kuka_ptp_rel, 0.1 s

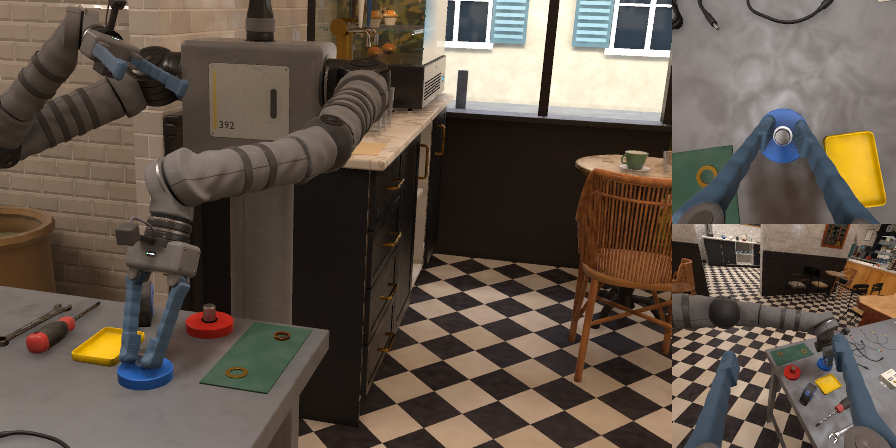R joints 51 47 -15 144 -124 82 -18, 422 -80 1252, 52 81 -29, 85 -44 29, 124. L joints 79 3 -76 37 -140 78 -8, 807 63 916, 43 -7 -90, -34 -94 -9, 25. Camera 1719 502 1399, -94 -18 -28, -19 98 3

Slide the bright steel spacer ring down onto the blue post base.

L: PTP_REL {A1 0.02, A2 -0.03, A3 -0.01, A4 -0.06, A5 0.03, A6 0.00, A7 -0.04}
L: GRIP(39.6)
